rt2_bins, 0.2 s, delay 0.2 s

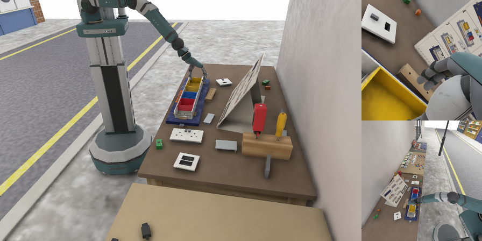R 405 651 90, 12 0 -99, 34 94 4, 65, tips 16 7 125, 24 88 126, 6 87 126. Base. Camera 1803 483 688, -84 3 -54, 6 100 -3

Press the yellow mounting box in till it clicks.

0 130 133 118 134 132 122 102 128 128 128 128 126 128 128 128 128 128 128 128
